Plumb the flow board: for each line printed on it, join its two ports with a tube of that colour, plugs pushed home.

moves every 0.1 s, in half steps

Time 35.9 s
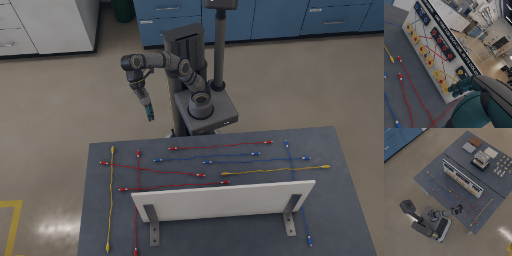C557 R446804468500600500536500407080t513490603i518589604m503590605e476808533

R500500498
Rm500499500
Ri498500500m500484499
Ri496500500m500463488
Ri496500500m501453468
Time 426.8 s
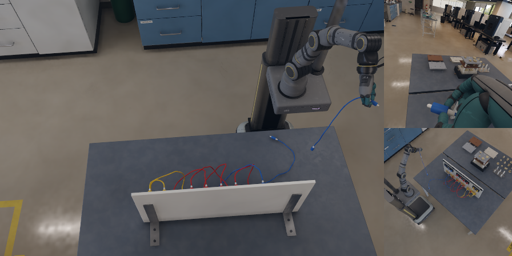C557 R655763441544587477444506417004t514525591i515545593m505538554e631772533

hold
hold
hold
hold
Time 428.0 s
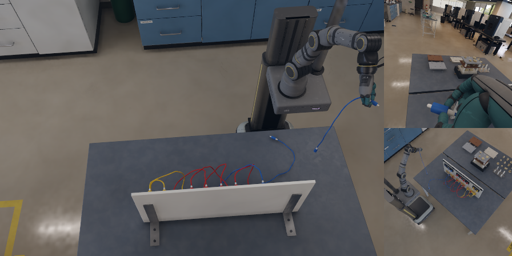C557 R656762441544587477444506417004t514525591i515545593m505538554e631772533

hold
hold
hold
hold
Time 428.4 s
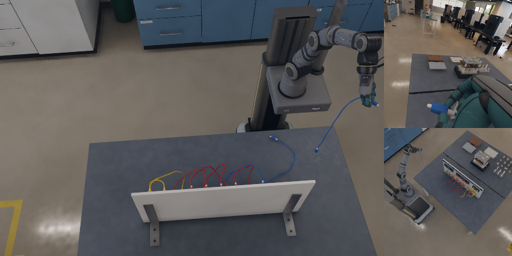C557 R656762441544587477444506417004t514525591i515545593m505538554e631772533

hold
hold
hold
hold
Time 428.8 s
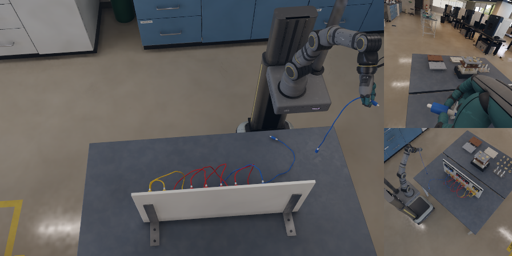C557 R656762441544587477444506417004t514525591i515545593m505538554e631772533

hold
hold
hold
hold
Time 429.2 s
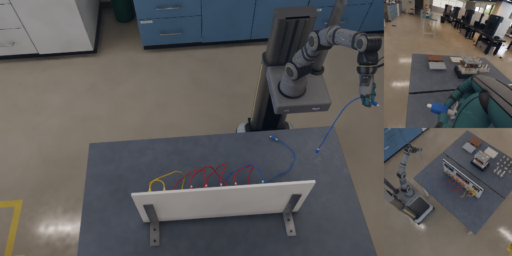C557 R656762441544587477444506417004t514525591i515545593m505538554e631772533

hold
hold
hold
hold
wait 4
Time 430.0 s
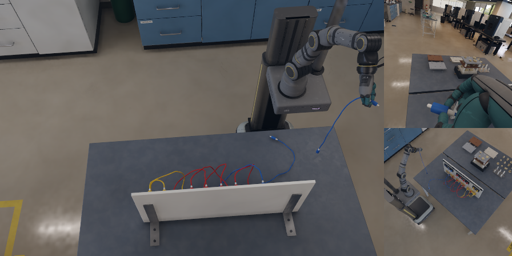C557 R656762441544587477444506417004t514525591i515545593m505538554e631772533

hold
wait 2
R514504499498508498500
R530508501498518498500
R546516502498530496500
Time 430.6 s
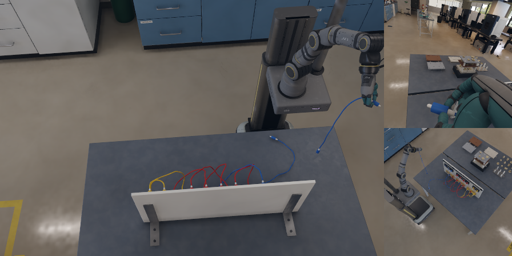C557 R658763441544586474440506420004t514525591i515545593m505538554e631772533

R552526502498538496500
R544552498500544496500
R530576493500548496500
R501602488500548498500
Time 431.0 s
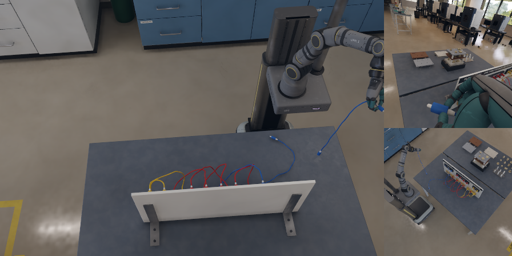C557 R665772440538585464423508437004t514525591i515545593m505538554e634772534

R475618483500548498500
R447622478502544500500
R429622477502538502500
R417620473502534502500
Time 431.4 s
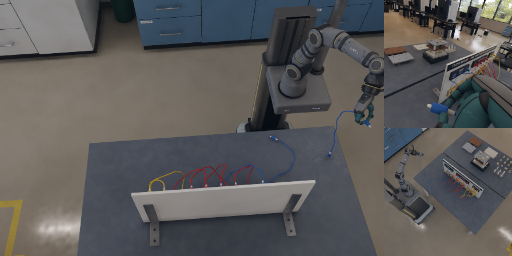C557 R657791436529585456410508456004t514525591i515545593m505538554e632771538

R413618472500532502500
R413618472498530502500
R413618470498528504500
R413618470498526504500
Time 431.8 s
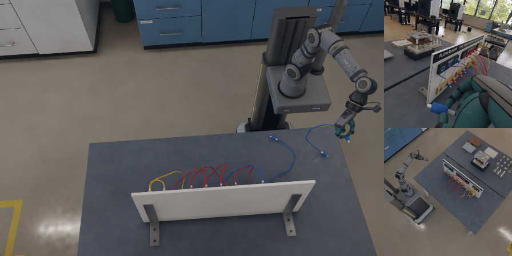C557 R643810432520585452404506472004t514525591i515545593m505538554e631771538

R414618466496524504500
R412618464494524504500
R414616462494522502500
R412616462492520502500
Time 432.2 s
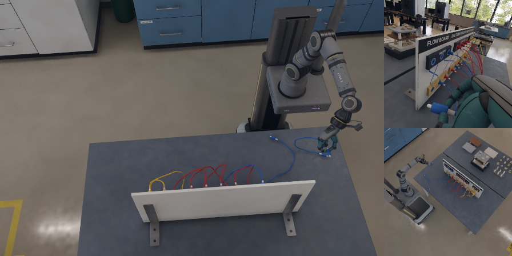C557 R629828426512584447401504484004t514525591i515545593m505538554e633772533

R412616460492518502500
R412616458490516502500
R414616458488514503500
R414616458488512503500
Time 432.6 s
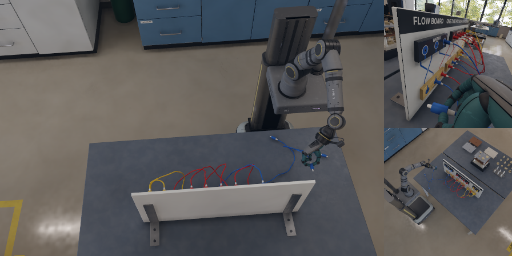C557 R616847419506581442400502493004t514525591i515545593m505538554e637777523

R414614458488510501500
R416610454488506501500
R416602452488504501500
R420588449488502501500
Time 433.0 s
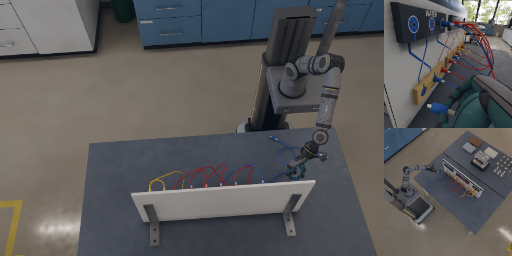C557 R602864411503578437400501496004t514525591i515545593m505538554e641786510

R426574449488500501500
R434556451490500500500e505572440
R442544454e496564448
R452532458
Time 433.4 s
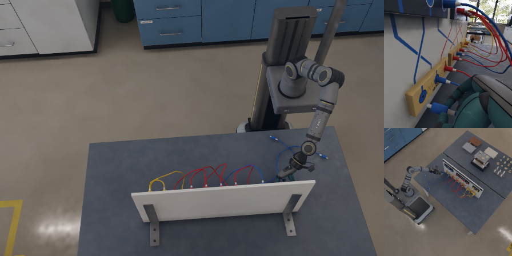C557 R592873404503575434400501497004t514525591i515545593m505538554e642797500

R461524466
R473516477498500500500
hold
hold
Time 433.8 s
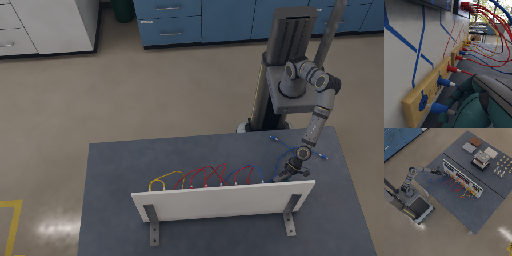C557 R588876400503574433400500497004t514525591i515545593m505538554e639802496

hold
hold
hold
hold
R502498502
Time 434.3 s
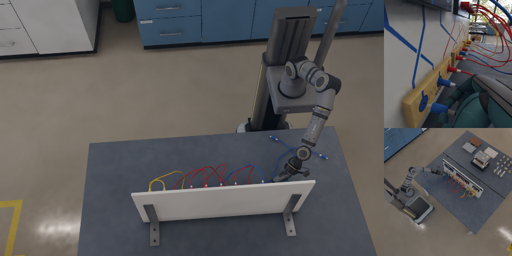C557 R588876400503574433400500497004t514525591i515545593m505538554e639802496

hold
hold
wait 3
R498498496
R496498492
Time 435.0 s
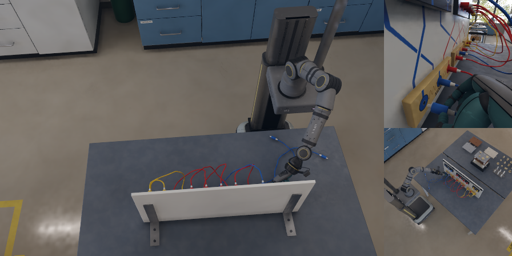C557 R588876400503574433400500497004t514525591i515545593m505538554e640802496

R495498488
R497500486
R499500488500502500500
R500500490498504500500
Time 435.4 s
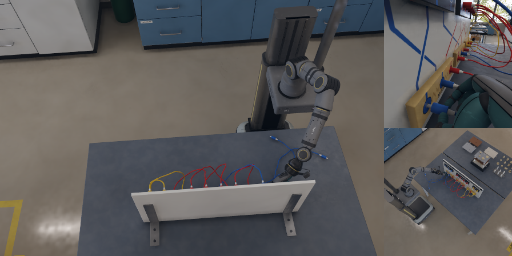C557 R588876398502574433400500497004t514525591i515546593m505538554e638803495

R500500492
hold
hold
hold
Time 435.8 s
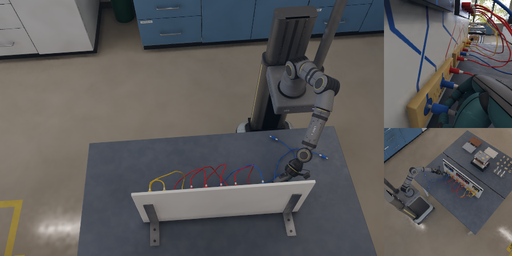C557 R587876398501574432400500499004t514526591i515546593m505538554e638804494

R504500492498504500500t504519489i505481485m500500499
R506498490494508500500t505528480i507474475
R507498488492512500500t506530477i508473471
R507500486492514498500
